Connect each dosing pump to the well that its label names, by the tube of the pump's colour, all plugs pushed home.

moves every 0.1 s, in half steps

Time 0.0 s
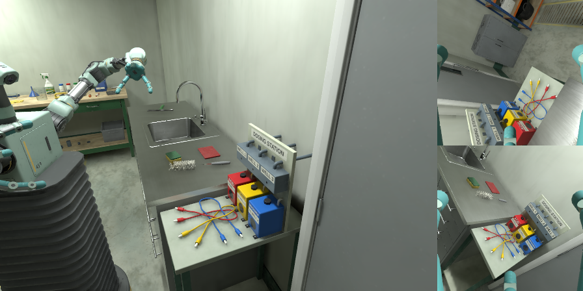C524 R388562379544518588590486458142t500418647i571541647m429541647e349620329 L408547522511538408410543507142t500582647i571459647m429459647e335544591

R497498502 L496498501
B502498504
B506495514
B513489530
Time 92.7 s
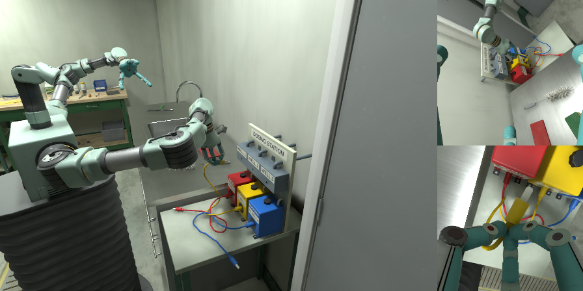C524 R499624479520598505526500403000t500487644i506504643m498502646e473573407 L402547553557538427420543459142t500582647i571459647m429459647e304545574

R572506550503470493500
R560508537
R543506524t500527482i472483474m534480463
R523502513t500524486i475485479m531482469
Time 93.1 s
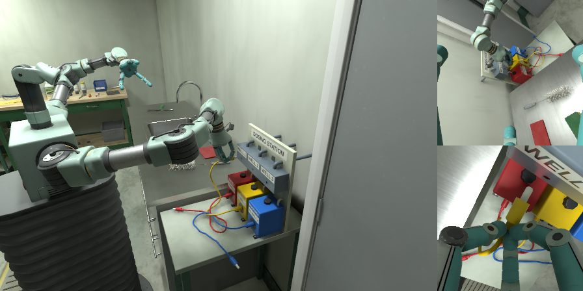C524 R509625486521597509538500407000t500487644i506504643m498502646e474574414 L402547553557538427420543459142t500582647i571459647m429459647e304545574

R509500503
R502498499
Rt500522486i476485480m530482470
Rt500519489i480487485m526484476
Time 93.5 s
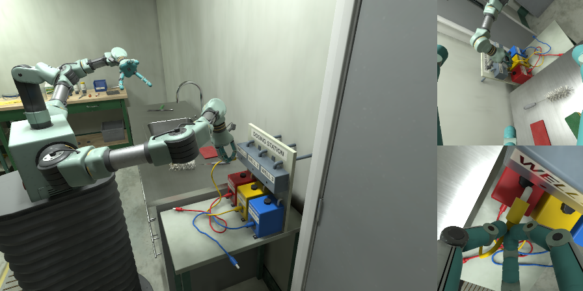C524 R510625487522597509538500408000t500487645i506505643m498502646e474574415 L402547553557538427420543459142t500582647i571459647m429459647e304545574

Rt500515492i484490489m522486481
R499498496t500514493i488491491m520487483
R503500493t500515492i487490490m521487482
R508500487t500516492i486489489m522486481
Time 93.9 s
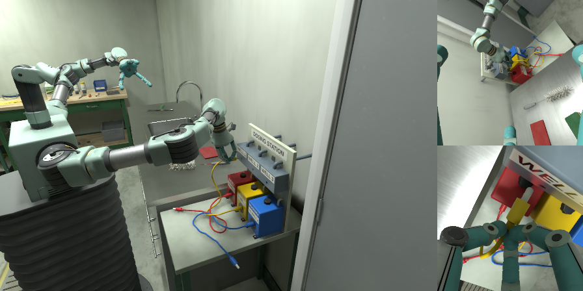C524 R511625487522597509538500407000t500487645i505505643m498502646e474574415 L402547553557538427420543459142t500582647i571459647m429459647e304545574

R512502482t500517491i485489488m523485480
R515502483i484488487m524485478
R515502490t500518489i483488486m525484477
R513498498499502503500t500519489i482487485m526484476
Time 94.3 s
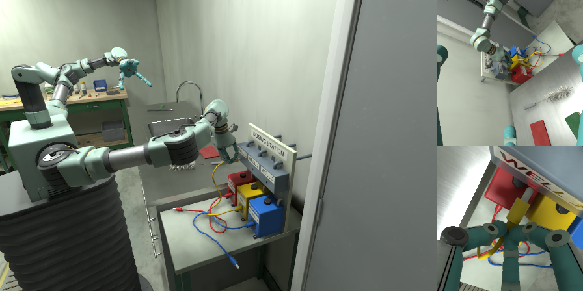C524 R513626485522597509538500407000t500487645i505505643m498502646e474575414 L402547553557538427420543459142t500582647i571459647m429459647e304545574

R511494505501504504500t500520488i481487484m527483475
R509492506499506506500i480486484m528483474
R509490506499506503500t500521487i479486483m528483473
R511494505499504503500t500522487i478485482m529482472
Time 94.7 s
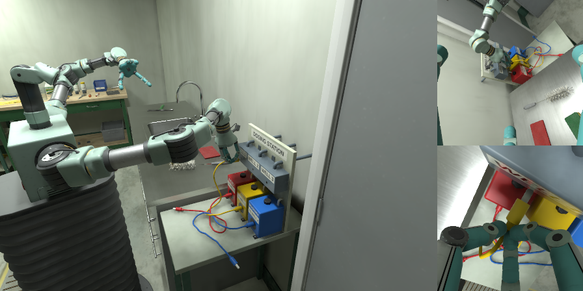C524 R514625486519598508536501407000t500487645i505505642m498502646e473574417 L402547553557538427420543459142t500582647i571459647m429459647e304545574

R511496502t500523486i477485481m530482470
Ri477484480m531481469
Rt500524485i476484479m531481468
Rt500525484i475483478m532481467
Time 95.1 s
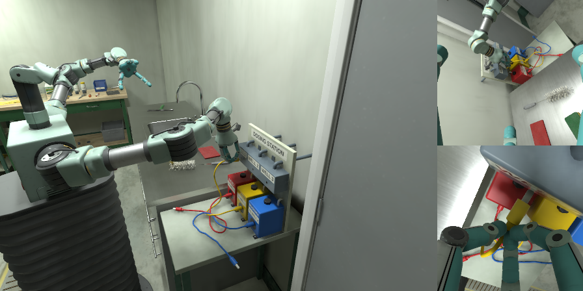C524 R514625486517598508535501406000t500487645i505505642m498502646e473574418 L402547553557538427420543459142t500582647i571459647m429459647e304545574

Ri474483477m533480466
R512498499502502496500t500526483i474483476m533480465
R516498502504502488500t500527482i473482475m534479463
R521500503508500480500i473482474m535479462
R527500504509500474500t500528481i472481473m535479461
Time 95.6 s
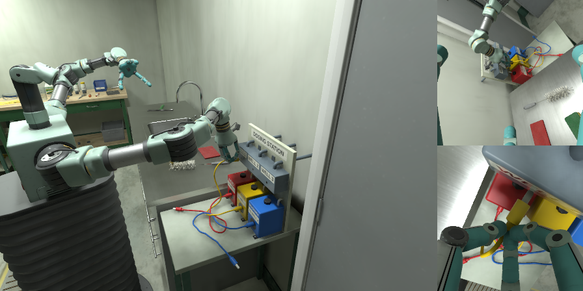C524 R514625486521597509534501406000t500487645i505505642m498502646e473574417 L401547553557537427420543459142t500582647i571459647m429459647e304545574

R534500504509500474500t500529480i471481472m536479459
R541500504508500480500t500529479i471481471m536478458
R547502505t500528481i472481474m535479461
R552504506t500525484i477484479m533481467
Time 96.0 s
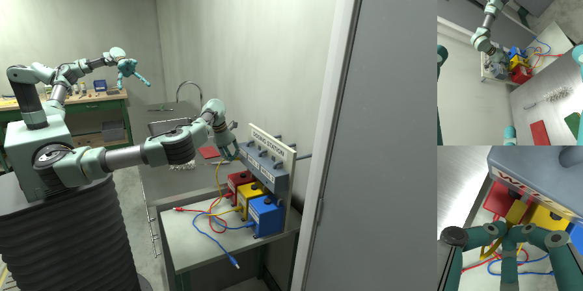C524 R516624487531594513535502406000t500487645i503505642m496501647e474576414 L401547553557537427420544459142t500582647i571459647m429459647e305545574

R540506509t500521488i481486484m530484473
R529498507t500518490i485489488m526486478
R527498504501502494500t500513493i491491493m524489483
R524500503t500509496i496495497m520491487
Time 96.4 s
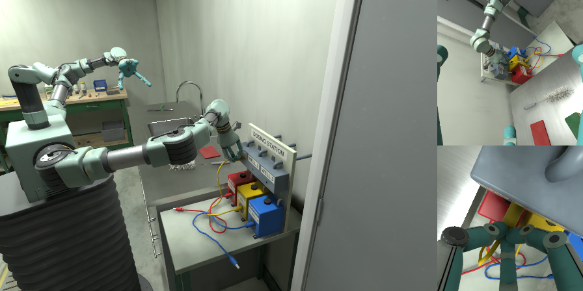C524 R519624488530595513535502406000t500488644i501504641m492501648e474576416 L401547552557538427420543459142t500582647i571459647m429459647e305545574

Rt500504498i502498500m516494491
Rt500501500i505500503m513496494
hold
Ri503499502
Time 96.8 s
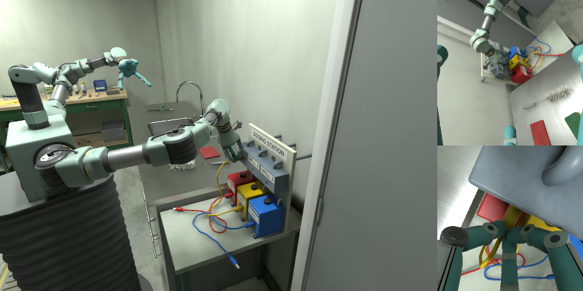C524 R519624488530594513535502406003t500487645i502504641m491504649e474576416 L402547553557538427420543459142t500582647i571459647m429459647e305545574

R513504501t500504498i503498501m516492491
R507504500t500505498i502498501m517491491
R501506497t500506498i501497500m518491490e502512492
R494506494t500507497i500496499m519490489
